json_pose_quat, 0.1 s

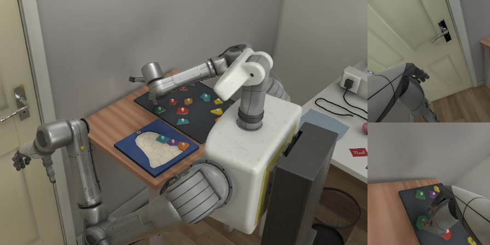R 651 -461 64, -1 0 -100, 32 -95 -1, 9, tips 16 33 134, 16 69 135, 6 47 80, -11 44 71. L 635 225 225, 0 0 -100, -100 0 0, 104, tips 9 10 133, 25 -112 135, 6 -113 135, -11 -113 131. Base. Camera -297 971 1341, 38 -68 -63, -86 -51 3
{"right": {"position": [0.651, -0.461, 0.064], "rotation": [0.002, -0.986, -0.164, 0.007], "gripper": 0.009, "thumb": [0.016, 0.033, 0.134], "index": [0.016, 0.069, 0.135], "middle": [0.006, 0.047, 0.080], "ring": [-0.011, 0.044, 0.071]}, "left": {"position": [0.635, 0.225, 0.225], "rotation": [0.000, -0.707, 0.707, 0.001], "gripper": 0.104, "thumb": [0.009, 0.010, 0.133], "index": [0.025, -0.112, 0.135], "middle": [0.006, -0.113, 0.135], "ring": [-0.011, -0.113, 0.131]}, "base": [0.000, 0.000, 0.000]}

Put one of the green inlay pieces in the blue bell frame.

{"right": {"position": [0.691, -0.506, 0.063], "rotation": [-0.001, -0.985, -0.171, 0.002], "index": [0.016, 0.068, 0.136], "middle": [0.006, 0.047, 0.081]}, "left": {"position": [0.635, 0.226, 0.224]}}
